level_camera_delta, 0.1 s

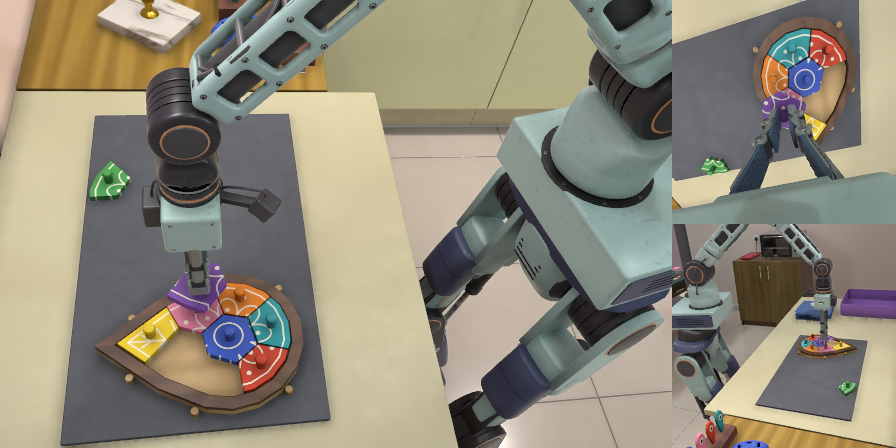R -87 717 440, 0 100 1, 15 1 -99, 14. Base. Camera 827, 10 80 60, 99 -12 0

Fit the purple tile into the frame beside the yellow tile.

R485507447499508501486
